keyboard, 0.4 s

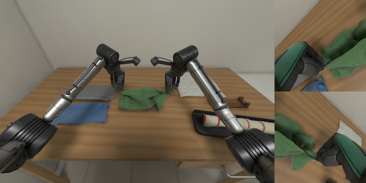R 155 366 434, -1 98 -18, 7 18 98, 0, tips 13 40 125, 17 53 126, 3 50 126, -13 47 122, -28 49 109. L -85 368 451, -1 98 -19, -7 -19 -98, 0, tips 13 -40 124, 19 -52 126, 4 -45 124, -13 -47 122, -28 -49 109. Base. Head 0 35. Camera 1336, 0 65 76, 100 0 0

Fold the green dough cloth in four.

R> a1 f22 w24 k2 L> a1 f22 w26 k2 j1
